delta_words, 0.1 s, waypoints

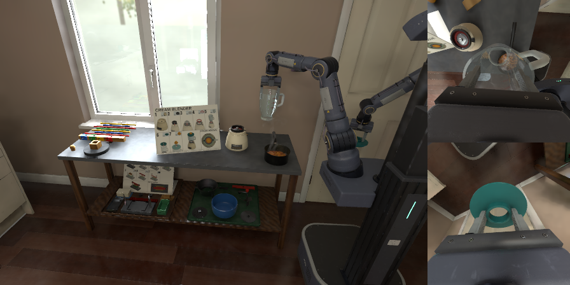R 854 662 1270, 13 97 22, -86 0 51, 55. L 328 444 1375, 0 100 0, 99 0 -15, 80. Base. Camera 811, 0 48 88, 100 0 0

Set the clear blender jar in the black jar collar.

R right 0 close 9 L up 1 tipaway 0 open 3 B509500504
